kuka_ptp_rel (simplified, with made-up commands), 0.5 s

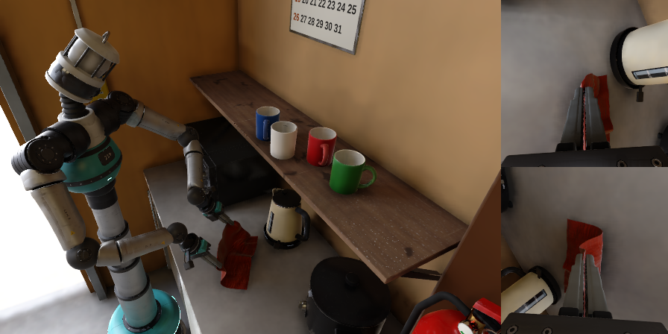R joints 29 23 -59 86 22 -54 -47, 465 -28 100, 48 24 -84, -84 -12 -52, 2. L joints 49 35 -94 91 18 -77 -1, 432 196 94, 45 35 -82, 85 11 52, 2. Torso joints 536. Camera 790 -709 1055, -23 79 -57, 96 29 0

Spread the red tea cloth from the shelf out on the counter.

R: PTP_REL {A1 -13.80, A2 2.04, A3 0.67, A4 2.23, A5 -18.88, A6 11.08, A7 8.79}
R: GRIP(0.0)
L: PTP_REL {A1 -10.30, A2 -1.85, A3 -4.50, A4 -0.50, A5 -16.70, A6 -1.10, A7 13.20}
L: GRIP(0.0)
